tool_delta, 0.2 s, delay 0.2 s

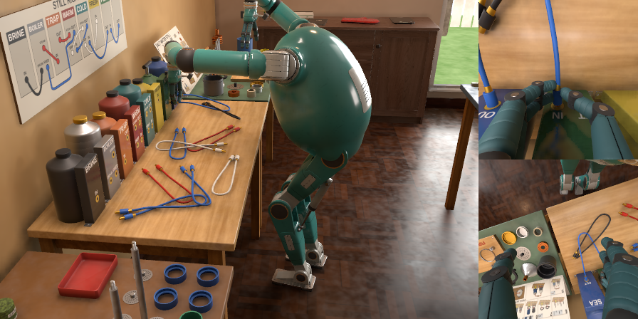R 42 521 2200, 0 100 0, -37 0 -93, 126, tips 0 -75 146, 12 74 147, -12 74 147. L -300 750 2073, -2 100 -1, -17 -1 -99, 6, tips 0 11 144, 12 -10 146, -12 -13 147. Base. Camera 821, -1 45 89, 100 2 0

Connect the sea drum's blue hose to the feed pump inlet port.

R500500500 L488501499500494499494t500470480i500525487m500528486
